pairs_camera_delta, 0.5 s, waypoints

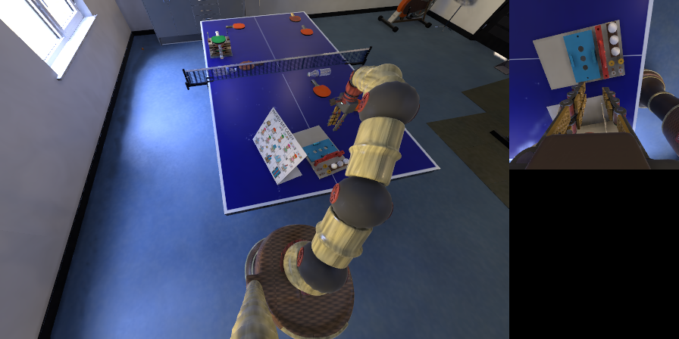R 443 -248 945, 0 49 87, 22 85 -48, 34. Base. Head -3 60. Camera 1039, 0 -49 -87

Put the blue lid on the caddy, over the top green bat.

position x=-1 y=+0 z=+0 rotation rx=+0.1 ry=+0.1 rz=+0.0 | base forward=+32 left=-101 turn_left=+6.8
